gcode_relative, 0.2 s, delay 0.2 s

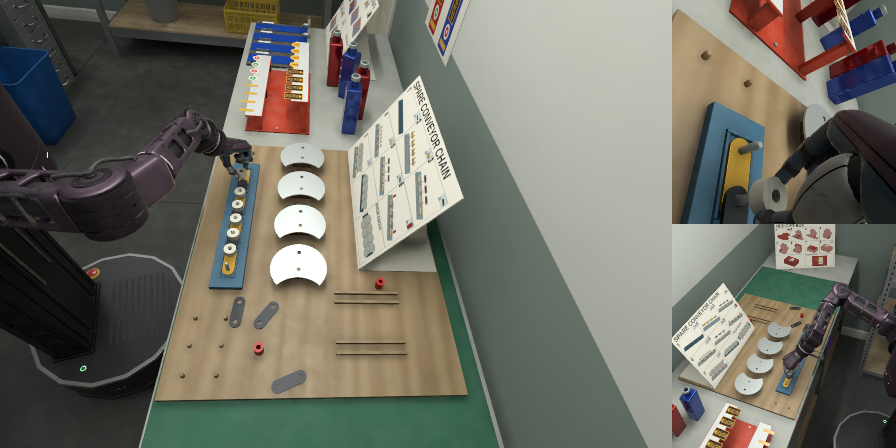R 533 -42 898, 19 -18 -97, 72 69 1, 13, tips 13 21 104, 12 55 106, 6 38 54, -8 35 49, -18 34 44. Base. Camera 500 -714 1527, 27 56 -78, 95 -31 11

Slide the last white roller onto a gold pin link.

G91 G1 X-0.3 Y0.0 Z-7.8 A0.0 B0.0 C0.0 S0.0
